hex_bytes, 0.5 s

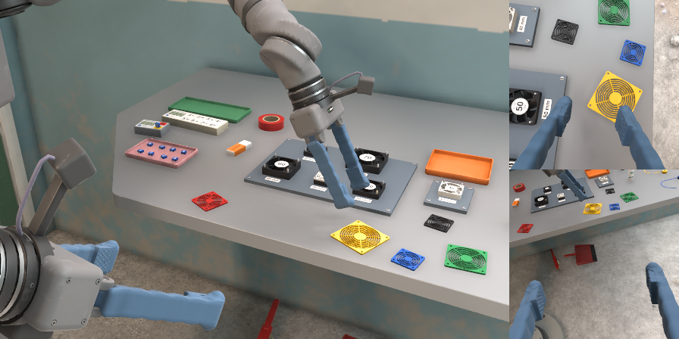R -100 345 424, 48 58 65, 81 -1 -59, 124. L 155 472 818, 41 88 -23, -50 0 -87, 56. Camera 537, -1 47 88, 100 1 0

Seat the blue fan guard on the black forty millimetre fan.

80080180080080080000088290B92E8207F57E18CE
